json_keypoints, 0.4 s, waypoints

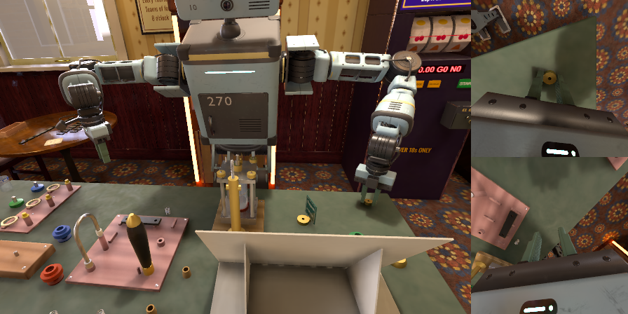R 346 -418 961, 0 0 -100, -65 -76 0, 34. L 293 484 778, 0 0 -100, 50 87 0, 24. Base. Camera 1042 137 1346, -87 -13 -47, -12 99 -5
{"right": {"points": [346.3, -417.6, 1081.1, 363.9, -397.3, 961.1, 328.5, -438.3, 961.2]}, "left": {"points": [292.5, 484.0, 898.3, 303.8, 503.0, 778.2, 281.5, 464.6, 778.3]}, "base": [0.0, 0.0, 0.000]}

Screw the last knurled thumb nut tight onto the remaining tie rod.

{"right": {"points": [346.2, -417.6, 1081.1, 363.8, -397.3, 961.1, 328.4, -438.3, 961.2]}, "left": {"points": [304.8, 460.2, 940.3, 309.8, 469.5, 820.3, 300.5, 450.3, 820.3]}}
